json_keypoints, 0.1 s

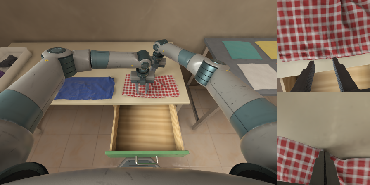R 760 -90 816, 0 16 -99, -1 -99 -16, 2. L 580 -21 864, 1 0 -100, -1 -100 0, 46. Base. Head 0 55. Camera 130 0 1501, 57 0 -82, 0 -100 0
{"right": {"points": [760.3, -109.4, 934.2, 760.1, -78.9, 817.6, 759.9, -100.4, 814.0]}, "left": {"points": [578.8, -20.6, 983.9, 579.4, -53.3, 863.9, 579.9, 12.3, 863.9]}, "base": [0.0, 0.0, 0.000], "head": [0.001, 0.959]}

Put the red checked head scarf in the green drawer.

{"right": {"points": [759.0, -129.0, 935.0, 759.5, -82.1, 824.1, 759.4, -101.8, 817.7]}, "left": {"points": [582.2, -59.9, 970.8, 584.4, -92.9, 850.9, 584.9, -27.4, 850.8]}, "base": [0.0, -0.2, 0.000], "head": [0.004, 0.958]}
